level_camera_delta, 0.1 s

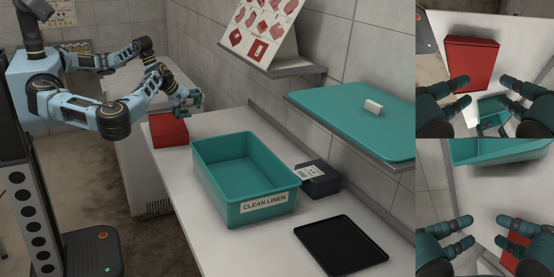R -59 569 1249, 58 78 23, -73 62 -27, 30, tips 19 -23 109, 19 23 109, -19 23 109, -19 -23 109. L -210 571 1472, 35 92 -19, 89 -27 37, 41, tips 18 29 113, 19 -28 113, -19 -29 113, -19 29 113. Base. Camera 1602, -1 48 87, 100 1 0

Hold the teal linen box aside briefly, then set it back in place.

R563497508505496485499t500500500i500500499r500500500 L460500445502500509501t500500500i500500500m500500500r500500500 B500500500
